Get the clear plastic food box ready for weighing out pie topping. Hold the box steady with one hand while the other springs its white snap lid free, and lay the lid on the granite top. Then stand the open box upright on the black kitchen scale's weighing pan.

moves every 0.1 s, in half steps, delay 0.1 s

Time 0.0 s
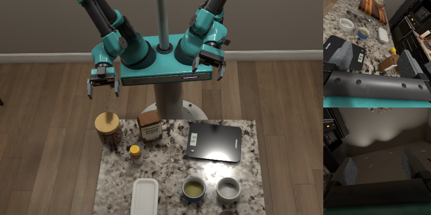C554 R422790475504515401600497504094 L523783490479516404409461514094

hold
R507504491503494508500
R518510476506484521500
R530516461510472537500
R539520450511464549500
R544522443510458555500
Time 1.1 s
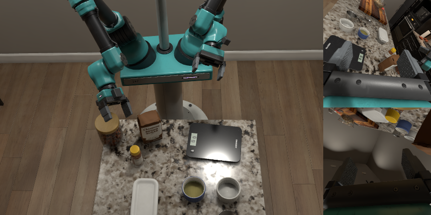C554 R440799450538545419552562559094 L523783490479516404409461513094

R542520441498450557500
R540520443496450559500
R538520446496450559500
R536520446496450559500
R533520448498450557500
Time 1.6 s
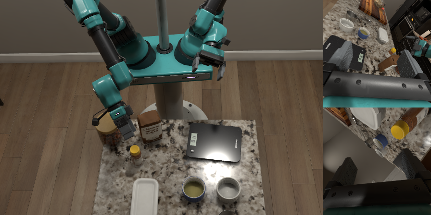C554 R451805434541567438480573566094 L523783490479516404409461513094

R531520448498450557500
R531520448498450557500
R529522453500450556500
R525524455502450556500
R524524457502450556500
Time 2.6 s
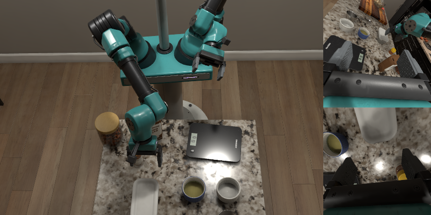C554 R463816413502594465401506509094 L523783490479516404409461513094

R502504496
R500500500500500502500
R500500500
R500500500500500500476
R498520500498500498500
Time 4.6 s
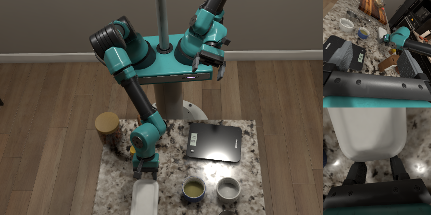C554 R461840408498591458400500506049 L523783490479516404409461514094

R500500500500500500490
R500500500500500500490
R500500500500500500490
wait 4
R500472500
R500446500500498502500
R502436500500482500500
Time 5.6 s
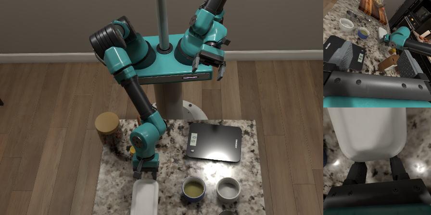C554 R461837408498591458400500506049 L523783490479516404409461514094

R502444500500464500500
R504458500498456500500
R504472502498452500500 L500502496502500498500
R502482500500450500500 L498514480509504491500
R502486500500452500500 L494528462518510482500
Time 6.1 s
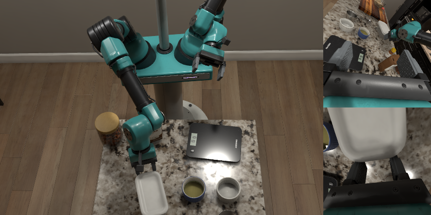C554 R462826408511591459404500473049 L523783489479517404409462513094

R502488502500452500500 L494544442527516473500
R502488502500450500500 L494556426533522470500
R502490502500450500500 L493562416533532472500
R502492502498454500500 L497560420530536477500
R500494502498466500500 L502548441521528486500
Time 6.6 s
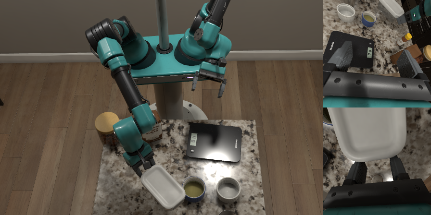C554 R462822409529591469426500433049 L520795473469545416405479524094

R500496500500478500500 L498528464510520495500
R500496500500486500500 L495516474504516500500
R500498500500488500500 L499516476502516502500
R500498502500486500500 L497514472502518502500
R500500500500486498500 L497516474502516500500
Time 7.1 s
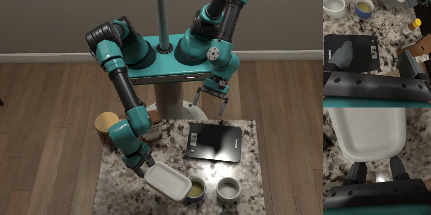C554 R463821409534591476443500418049 L520803462457556429410482541094

R500498500500486498500 L497518476504516498500
R500498502500476500500 L496530462502528502500
R500496504500462500500 L494540440497544506500
R502498504500452500500 L493544430487550511500
R500496504500450500500 L491540435482550516500
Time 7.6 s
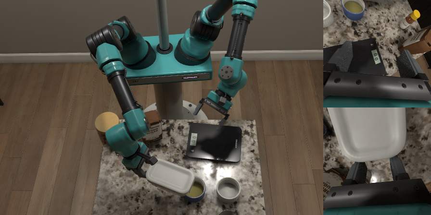C554 R463821410539591484463500407049 L519810451439556443424481562094

R500500502500450500500 L489536439474548521500
R498500502500452498500 L486530445468544522500
R498500504500454498500 L480528444466538522500
R498500504500456500500 L472530441466532522500
R500500502502466500500 L466528447475522515500
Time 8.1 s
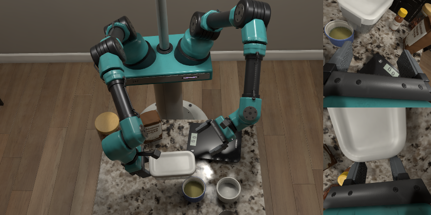C554 R463820411542591503509499400049 L515819434412531465460491591094

R500500502502476500500 L467520459487510505500
R498498502500484500500 L475508476
hold
L498500498500500500500
hold
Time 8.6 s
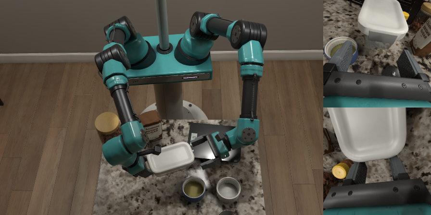C554 R463820411540591512530500405049 L508824425407521471470500596094

L498500500500500500497
R500500500 L488500499
L469500495
L455498491500502500500
L453498489
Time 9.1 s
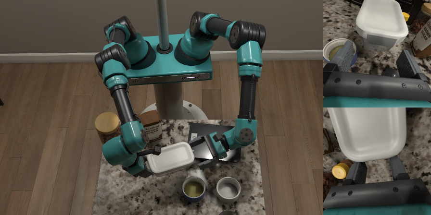C554 R463820411540591512529500404049 L503824424406521471471500596091

L457498489
L463496490
L473494493
L479492494
L490492497
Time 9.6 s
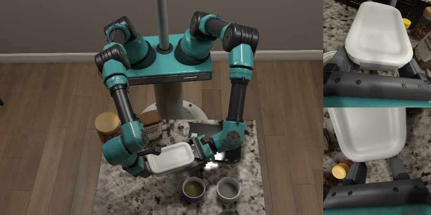C554 R462820411541591512529500404049 L494823422406521472471500596091

L494496499
hold
hold
L498498500500502500460
L498498500500502500460
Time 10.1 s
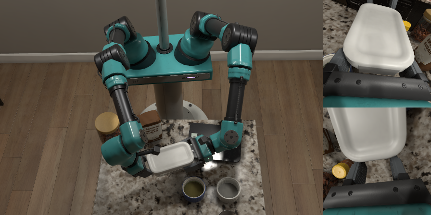C554 R462820411541590512529500404049 L493822421406521472471500596091

L498498500500500500460
L500498500500500500490
L500500500500500500490
L500500500500500500490
hold
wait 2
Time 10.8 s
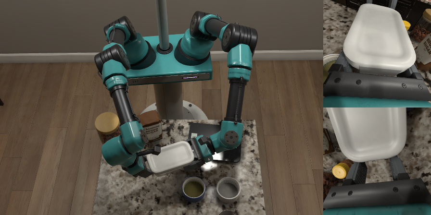C554 R463820411541590513530500405049 L493822422406521472472500596079

hold
R500492500499500506500
R500482498495502513500
R500476500494502517500
R500474500494502519500
R502474500494500517500
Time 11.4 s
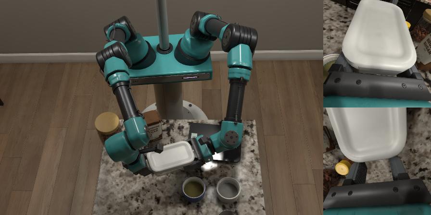C554 R462816411531595509529500404049 L493822422406520472472500596079

R504476500496500517500
R502476500496500515500
R504478500495500513500
R500486500497502508500
hold
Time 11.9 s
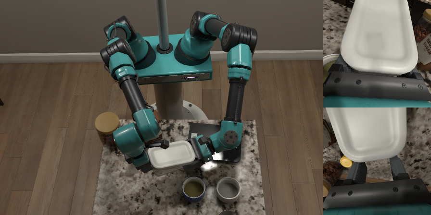C554 R463810411519598506530500404049 L493822421406521472472500596079

R500500500
hold
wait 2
R502472504500500500500
R501440510
R494416521 L500498500
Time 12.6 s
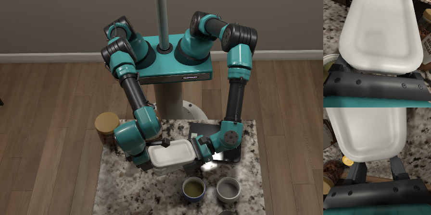C554 R463804412518598505529500404049 L492822422406521472472500596079

R481412530 L504500500
R461410534502500496500 L519502508
R445426528503500492500 L540504516
R434474507505500487500 L559504526500502500500
R432526485506500485500 L574504534500506498500
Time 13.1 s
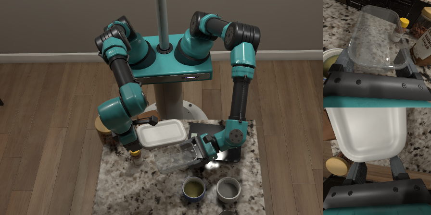C554 R454784419523597506529499404049 L499822424406521472472500596079

R449568471506500485500 L581502540502514496500
R466588465503500490500 L583502543501520494500
R480598464501500494500 L585500545501522492500
R486600465501500494500 L586500549501524490500
R489600469 L584504549501526490500
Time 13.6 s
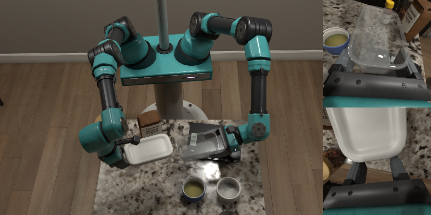C554 R443805411532594510530500404049 L521823435404526487487501599079

R491602471500500498500 L582506548501526492500
R495600472500500498500 L577512546501526492500
R495602476 L569516541501526492500
R496592484 L549516529501522494500
R497582488 L534514518501516494500
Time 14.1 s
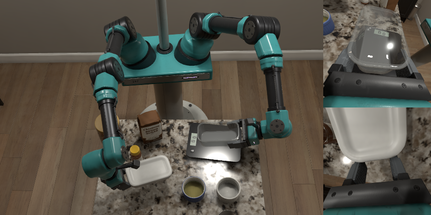C554 R441834404534593511530500404049 L542826448406534510510500599079

R499562494 L517508510
R500546498 L504504504
R500520500
hold
hold
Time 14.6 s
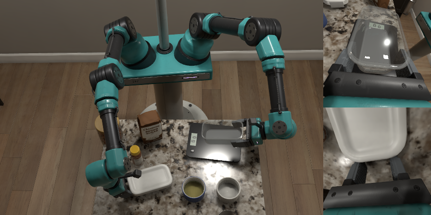C554 R441846402534593510529500404049 L545827449408536514515500599079

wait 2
R500502500499500506500
R498504500495500513500
R498504498494500515500
R496504498494500517500
R496508498494500519500
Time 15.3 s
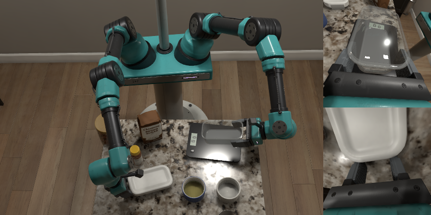C554 R440846402528596508529499404049 L545827449408536514515500599079

R496506498494500519500
R498508498
R500508500
R500512500
R500510500
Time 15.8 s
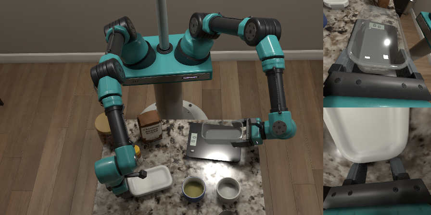C554 R440848402518598505529500404049 L545827449408536514515500599079

R500510498
R500500500500500500500
hold
hold
R500500500500500502500
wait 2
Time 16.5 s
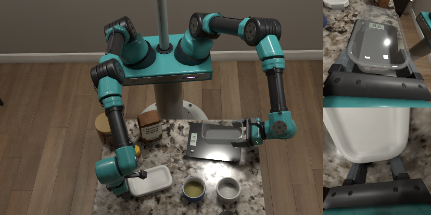C554 R440849402518598506529500404049 L545827449408536514515500599079

R500500498498500502517
hold
hold
R500500500
hold
R494484501 L498508500500500498500
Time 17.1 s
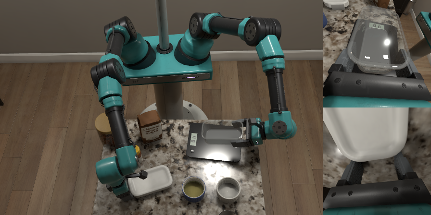C554 R440849402517598505529500404066 L545827449408536514515500599079

R488464499 L498518500499500494500
R486440501501500494500 L496524500499500492500
R489424509505500487500 L498524500499500492500
R492412517506500483500 L498520500499500494500
R494408523506500481500 L498518500499500494500
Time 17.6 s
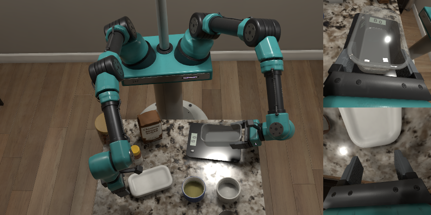C554 R437835403523597507529500404066 L545833449410541514515500599079

R497414528506500481500 L498516500
R499420532506500483500 L500518500499500494500
R499434532506498485500 L500516500
R499452526505498489500 L498512500499500494500
R500476514501500494500
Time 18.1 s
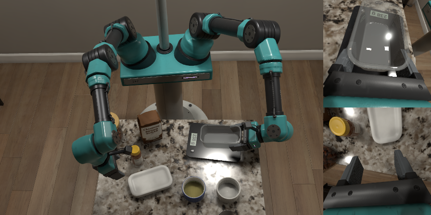C554 R436813411538592512530500405066 L544837449411544514515500599079

R501492506
hold
hold
hold
hold
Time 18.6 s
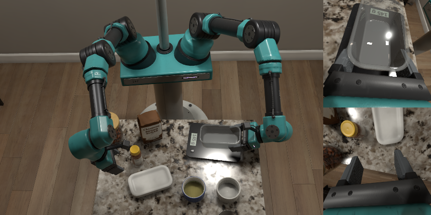C554 R436811413539591512530499404066 L544837449412545514515500599079

L502502500
L502506500
L500508500
L498508500
L500508500
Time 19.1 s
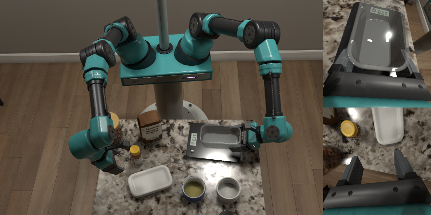C554 R436811413539591512530500404066 L544838449412545514515500599079

L500508500
L500510500
L500500500500500500500
hold
hold
